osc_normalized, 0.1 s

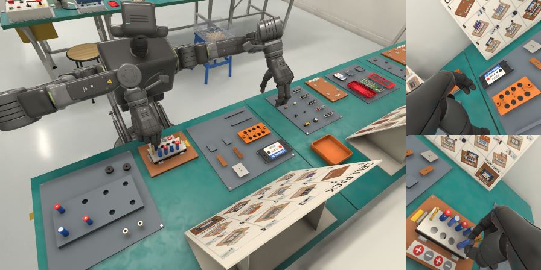R 491 -97 68, 0 -1 -100, 100 0 0, 2, tips 15 34 124, 16 58 126, 7 45 63, -10 42 56, -22 42 51. L 553 339 148, 0 0 -100, -100 0 0, 73, tips 15 -3 124, 24 -91 125, 6 -91 125, -10 -41 66, -21 -39 60. Base. Camera 960 -217 639, -55 37 -75, 50 86 5

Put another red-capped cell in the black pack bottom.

[0.000, 0.000, -0.019, 0.000, 0.000, 0.000, 0.99, 0.000, 0.000, 0.000, 0.000, 0.000, 0.000, 0.000, 0.000, 0.000, 0.000, 0.000, 0.000, 0.000, 0.000, 0.000, 0.000, 0.000, 0.000, 0.000, 0.000, 0.000, -0.53, 0.000, 0.000, 0.000, 0.000, 0.000, 0.000, 0.000, 0.000, 0.000, 0.000, 0.000, 0.000, 0.000, 0.000, 0.000, 0.000, 0.000, 0.000]
